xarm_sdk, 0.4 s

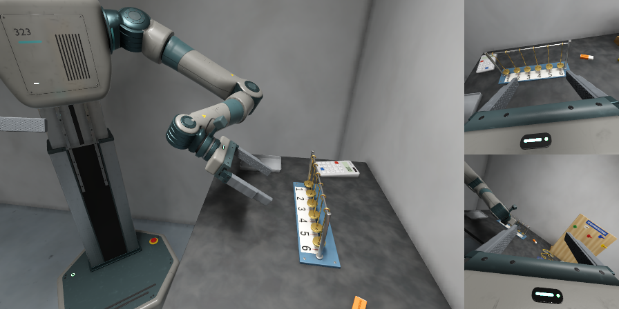R 549 -87 390, 46 88 -7, 83 -40 40, 128. L 618 386 139, 54 64 -54, 77 -64 0, 128. Camera 1058 -3 541, -74 47 -47, 54 84 0
right.set_servo_cartesian([548.9, -86.9, 389.5, 100.3, -66.3, 143.0])
right.set_gripper_position(850)
left.set_servo_cartesian([618.0, 386.0, 139.4, 179.6, -57.1, 50.3])
left.set_gripper_position(849)

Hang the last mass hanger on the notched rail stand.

finish()
